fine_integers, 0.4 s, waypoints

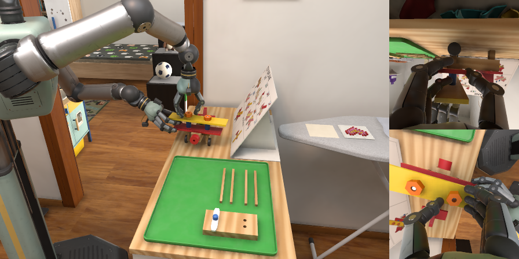R 599 -7 147, -2 0 -100, -98 21 2, 40, tips 0 -30 144, 23 28 146, 0 28 146, -23 28 146. L 552 24 79, 71 -49 -50, 57 82 -1, 48, tips 0 30 145, 23 -10 143, 0 -35 147, -23 -9 143. Base. Camera 289 -1081 659, 26 84 -47, 95 -30 -1
59892,-677,14734,19575,-24330,-208,4007,0,-2966,14440,2303,2792,14637,0,2811,14632,-2303,2756,14642,55153,2415,7893,6263,20269,-3663,4775,0,2996,14494,2303,-987,14344,0,-3549,14708,-2303,-943,14297,0,0,0

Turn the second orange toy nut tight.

59885,-551,14717,28114,-13867,-285,3989,0,-3012,14477,2303,2728,14639,0,2838,14634,-2303,2738,14647,55115,2421,7911,6265,20266,-3664,3294,0,1062,13919,2303,-1062,14352,0,-623,13871,-2303,-915,14293,-1,7,3
